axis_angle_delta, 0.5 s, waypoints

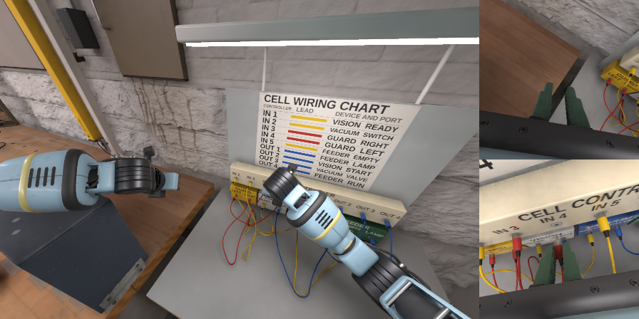R 524 -156 172, 52 -22 -82, -40 -92 0, 12. L 507 234 254, 66 -1 -75, 0 -100 1, 21. Base. Head 0 34. Camera 98 0 641, 83 0 -56, 0 -100 0

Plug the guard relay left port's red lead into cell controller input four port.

right position: 2.8 -1.6 -0.1; rotation: 0.16 0.99 -0.03 0.2; gripper: 0.0
left position: 0.0 0.0 0.0
base: 0.0 0.0 0.0
